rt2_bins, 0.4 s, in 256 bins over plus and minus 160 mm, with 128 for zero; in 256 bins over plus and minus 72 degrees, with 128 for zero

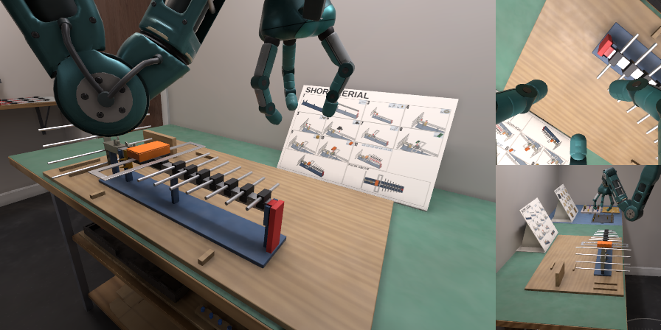R 367 -218 262, 16 -12 -98, -11 98 -13, 70, tips 0 -43 153, 37 21 152, -38 22 152. Base. Camera 19 -361 315, 77 51 -38, 56 -82 5

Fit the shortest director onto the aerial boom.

0 128 129 129 128 128 128 135 128 128 128 128 128 128 128 128 128 128 128 128
